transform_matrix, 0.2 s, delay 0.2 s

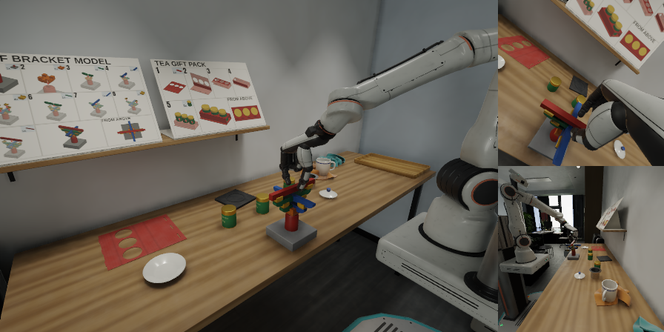R 421 307 212, 1 0 -100, 100 8 1, 16, tips 21 41 177, 21 93 178, 9 62 99, -14 58 90, -31 57 81. Base. Camera -115 841 536, 79 -52 -34, -55 -83 -1
matrix: -0.076 0.997 0.009 0.421 0.997 0.076 0.001 0.307 0.000 0.009 -1.000 0.212; gripper: 0.016; thumb: 0.021 0.041 0.177; index: 0.021 0.093 0.178; middle: 0.009 0.062 0.099; ring: -0.014 0.058 0.090; little: -0.031 0.057 0.081
base: 0.000 0.000 0.000

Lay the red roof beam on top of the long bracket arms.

matrix: -0.077 0.997 0.009 0.421 0.997 0.077 0.000 0.307 0.000 0.009 -1.000 0.273; gripper: 0.015; thumb: 0.022 0.040 0.177; index: 0.021 0.092 0.178; middle: 0.009 0.062 0.104; ring: -0.014 0.058 0.093; little: -0.031 0.057 0.083
